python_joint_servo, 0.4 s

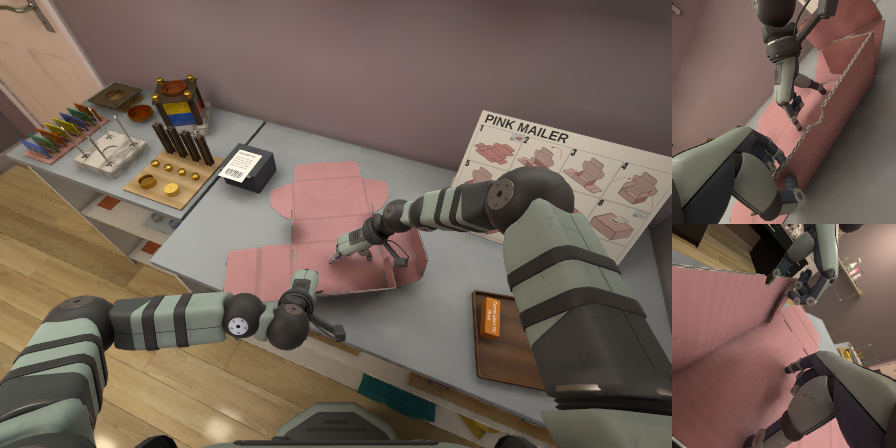R joints 94 6 21 70 -19 -25 -93, 512 -34 11, 9 2 -100, -9 100 1, 60, tips 12 -11 102, 13 86 105, 5 37 62, -9 34 55. L joints 50 37 89 123 18 83 -75, 406 54 50, 18 -1 -98, -98 9 -18, 6, tips 14 -23 89, 16 -45 88, 5 -36 59, -8 -34 53. Torso joints 767. Base. Head 0 54. Camera 121 0 711, 58 0 -81, 0 -100 0
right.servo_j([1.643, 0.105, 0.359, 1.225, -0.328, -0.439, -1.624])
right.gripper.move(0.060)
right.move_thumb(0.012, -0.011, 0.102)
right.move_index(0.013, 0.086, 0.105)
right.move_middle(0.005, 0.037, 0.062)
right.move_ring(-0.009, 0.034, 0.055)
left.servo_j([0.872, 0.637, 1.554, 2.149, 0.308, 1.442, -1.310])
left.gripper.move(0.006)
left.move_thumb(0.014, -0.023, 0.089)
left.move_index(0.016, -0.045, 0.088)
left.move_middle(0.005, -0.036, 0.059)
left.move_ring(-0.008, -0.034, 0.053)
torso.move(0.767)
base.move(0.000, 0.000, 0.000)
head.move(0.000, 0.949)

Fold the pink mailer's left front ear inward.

right.servo_j([1.600, 0.098, 0.357, 1.185, -0.321, -0.443, -1.626])
right.gripper.move(0.045)
right.move_thumb(0.014, -0.005, 0.103)
right.move_index(0.014, 0.073, 0.107)
right.move_ring(-0.009, 0.034, 0.054)
left.servo_j([0.859, 0.631, 1.566, 2.146, 0.305, 1.452, -1.317])
left.gripper.move(0.000)
left.move_thumb(0.014, -0.026, 0.089)
left.move_index(0.017, -0.041, 0.089)
left.move_middle(0.005, -0.036, 0.055)
left.move_ring(-0.008, -0.034, 0.050)
torso.move(0.766)
base.move(0.000, 0.000, -0.001)
